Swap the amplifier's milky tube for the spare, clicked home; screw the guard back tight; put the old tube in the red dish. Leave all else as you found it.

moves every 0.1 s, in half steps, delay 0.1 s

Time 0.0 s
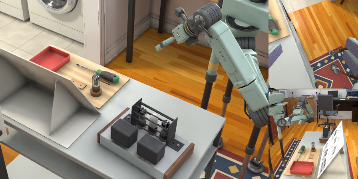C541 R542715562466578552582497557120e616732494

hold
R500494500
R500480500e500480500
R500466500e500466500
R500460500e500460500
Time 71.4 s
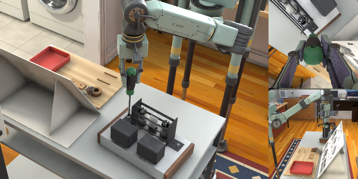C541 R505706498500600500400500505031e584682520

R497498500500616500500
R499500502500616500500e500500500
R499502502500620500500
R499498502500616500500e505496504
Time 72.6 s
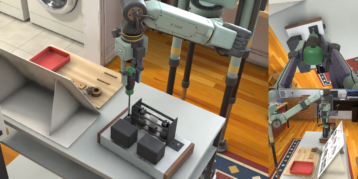C541 R505706499500600500594500534031e584682520

R503498500500608500500e501500498
R501500498500566500500
R503500500500526500500
hold
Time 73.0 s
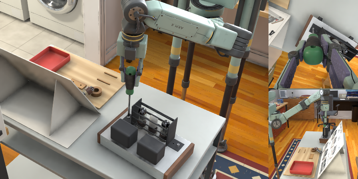C541 R505706499500600500598500483031e584682520

hold
R499506502500500500500
R499512502
R499510502
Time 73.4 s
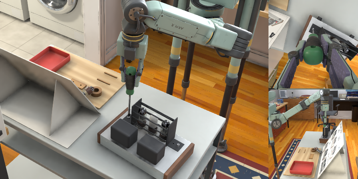C541 R505707499500600500598500482031e585683520

R500504500
hold
hold
R498504499500452500500
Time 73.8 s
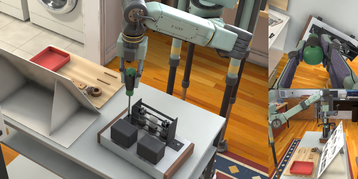C541 R505707499500600500599500486031e585683520

R496504499500402500500e505470515
R496504499500382500500
R497504497500380500500
R498504496500380500500
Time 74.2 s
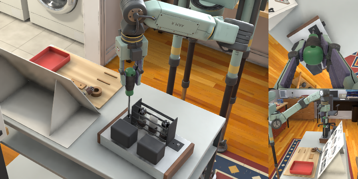C541 R504707499500600500576500565031e586677523

R498504496500380500500
R498504496500380500500e500490506
R500504497500382500500e498500499
R501502496500382500500e497502497
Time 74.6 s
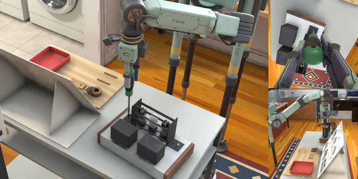C541 R504707498500600500497500600031e586673525

R501502496500384500500e498506496
R503502497500382500500e498502499
R501502498500384500500e500500500
R503502500500384500500e502498501
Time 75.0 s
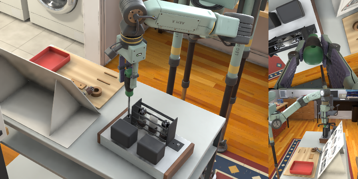C541 R504707498500600499421500561031e586674525

R503502500500382500500e501500498
R503502500502382501500e503498500
R503502500502382501500e504500501
R503502500502380501500e502498501
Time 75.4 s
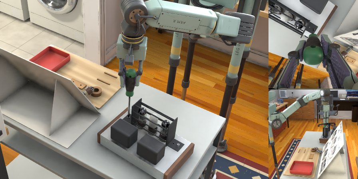C541 R505707498500600500401500487031e587673525

R502502501501384498500e500506497
R500502503500384500500e502498501
R500502503500384500500e503502500
R500502503502382501500e503496503
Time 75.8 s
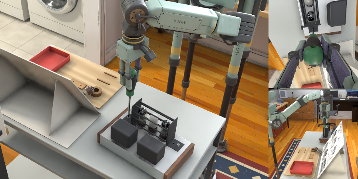C541 R506707498500600500455500411031e587673525

R500500503502392501500
R499496502500430500500
R500490500500482500500
R500490497500544500500
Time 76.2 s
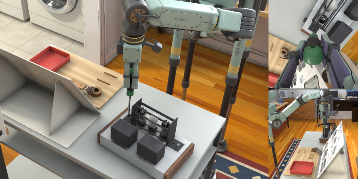C541 R506706498500600500489500401031e587670527

R500496497500592500500
R498500499500614500500
R497500497500618500500
R497498497500616500500
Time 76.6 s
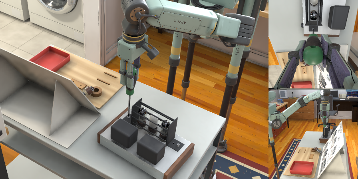C541 R505706498500600500419500441031e586676523

R498500499500616500500
R497500500500620500500
R497500500498620499500
R497500500498620499500e494506498
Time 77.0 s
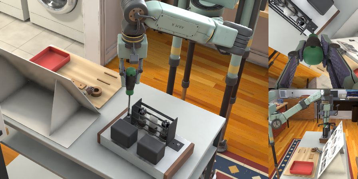C541 R505706498500600500401500514031e584682520

R497500500500620500500e497500500
R499498502500616500500
R497500503500618500500e500500500
R497500503500616500500
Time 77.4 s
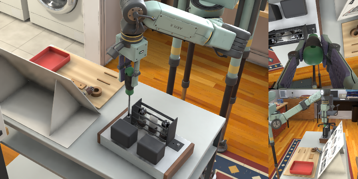C541 R504706498500600500458500591031e583682520

R497498503500618500500e500494503
R500500503500618500500e502496501
R500500503500616500500e503496503
R500500503500620500500e503502500
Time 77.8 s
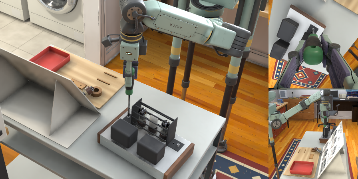C541 R504706499500600500544500590031e584682520

R502498501500616500500e501502498
R503500503500618500500e504496501
R503500503501620498500
R503500503500618500500e502496501
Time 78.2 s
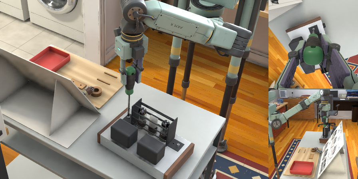C541 R505706499500600500594500534031e584682520

R502502501500610500500
R503506500500566500500
R500512500500524500500
R500510500
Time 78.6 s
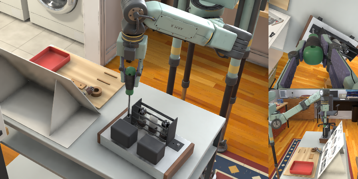C541 R505707499500600500598500482031e585684520

hold
hold
R498504499501450498500
R497504497500402500500e507472514
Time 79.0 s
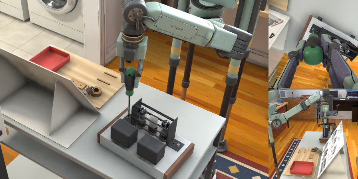C541 R505707499500600500600500506031e585683520

R498504499500384500500
R497504497500382500500
R497504497500380500500
R498504496500380500500
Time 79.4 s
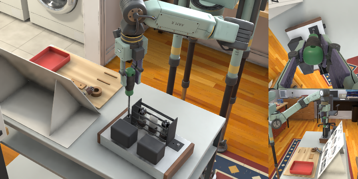C541 R504707499500600500568500573031e586676524

R500504497500380500500e502488507
R501502496500382500500
R501502496501382498500e498502499
R501502496500380500500
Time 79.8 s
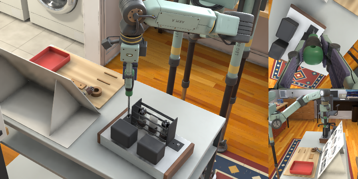C541 R504707498500600500485500599031e586673525

R501502498500384500500e501504498
R501502498500382500500e503508497
R501502498500382500500e500506497
R503502500502382501500e503500500
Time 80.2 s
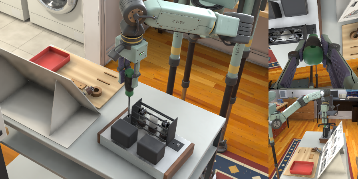C541 R505707498500600500409500542031e586673525

R503502500500382500500e506502500
R503502500500382500500e504498501
R502502501500382500500e500500500
R502502501500382500500e504506498
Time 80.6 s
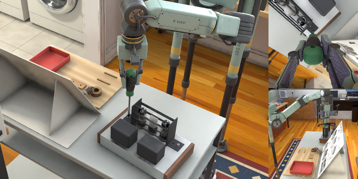C541 R505707498500600500410500457031e587673525

R502502501500380500500e504502501
R502502501500382500500e506494505
R500502503500384500500e505496504
R500500503500390500500
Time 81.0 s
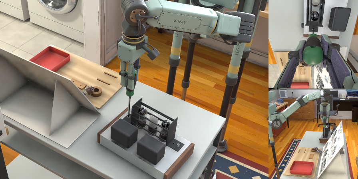C541 R506707498500600500466500406031e587673525

R499496502500432500500
R500490500500482500500
R500490500500546500500
R500494497499594502500e496530480
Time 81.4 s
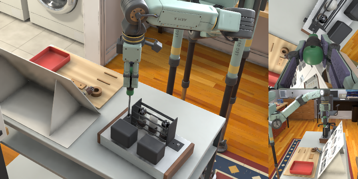C541 R506706498500600500471500404031e587671526

R498500496500612500500
R498500496500616500500
R498500499500618500500e493520489
R498500499500616500500
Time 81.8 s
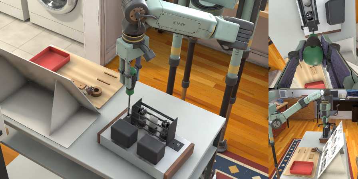C541 R505706498500600500408500461031e586678522

R497500500498618499500
R496500499500618500500
R497500500500618500500e495506496
R497500500500618500500
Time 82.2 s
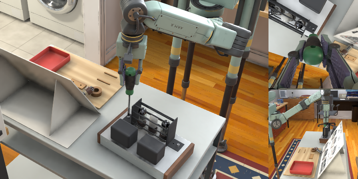C541 R505706497500600500407500536031e584681520

R497498503500616500500e496502499
R497500503500616500500e499498502
R497500503500620500500
R499500504500616500500e502496501
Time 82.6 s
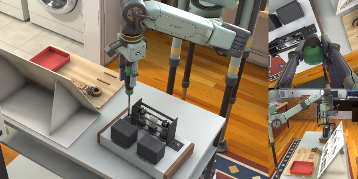C541 R504706498500600500479500598031e583683520

R500500503500620500500
R502498501500620500500e505492504
R500500503500616500500
R502498504500616500500e503496503
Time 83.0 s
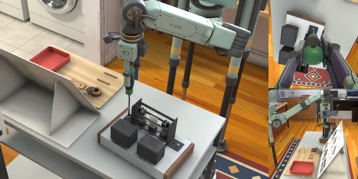C541 R504706499500600500562500578031e584682520

R500500503500616500500e503496503
R502500501500618500500e503500500
R503500500500616500500e503498500
R504500501500608500500
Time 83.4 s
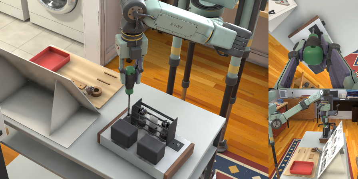C541 R505706499500600500599500513031e584682520

R503506503500570500500
R500512500
R501510498501504498500
R500504500
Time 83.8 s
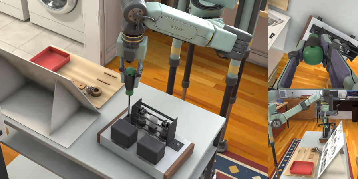C541 R505707499500600500598500482031e584684519

hold
hold
R498504499500450500500
R498504499500402500500
R497504497500384500500
